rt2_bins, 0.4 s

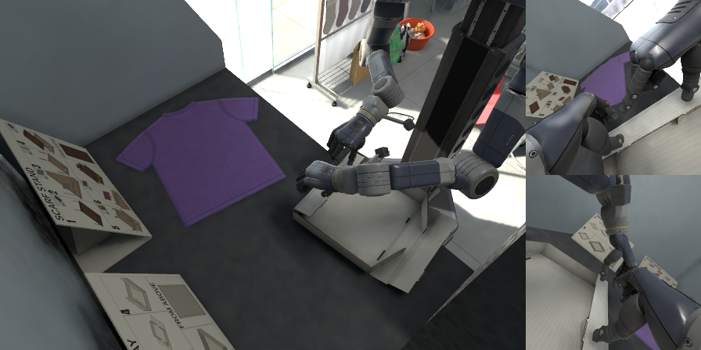R 423 -29 859, 50 4 -87, 86 7 50, 68, tips 19 -9 123, 15 104 124, 6 43 74, -10 40 66, -21 39 60. L 516 -19 854, 2 -13 -99, -15 98 -14, 28, tips 15 -25 124, 21 -68 126, 4 -68 125, -12 -69 121, -27 -71 109. Base. Camera 970 356 1738, -34 -47 -82, -77 64 -4

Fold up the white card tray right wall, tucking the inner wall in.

0 128 128 128 128 128 128 77 128 128 128 128 128 128 128 128 128 128 128 128 128 128 128 125 120 124 128 128 128 180 128 128 128 128 128 128 128 128 128 128 128 128 128 128 128 128 128 128
